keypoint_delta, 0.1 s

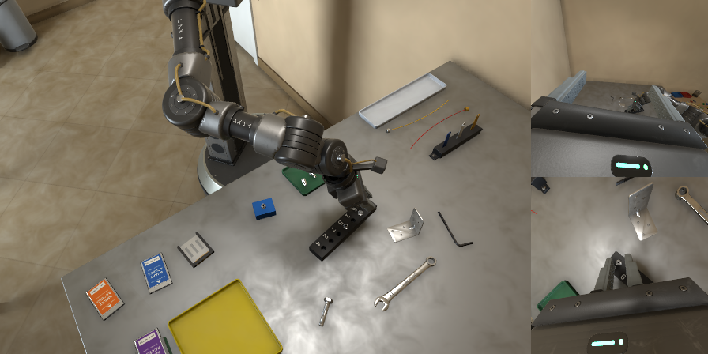R 157 808 519, 50 86 4, 7 0 -100, 20. L 166 315 966, 37 7 -93, -93 3 -37, 110. Camera 862, -8 80 60, 100 9 0

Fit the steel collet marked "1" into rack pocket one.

R489496490500500500501500500 L500500500
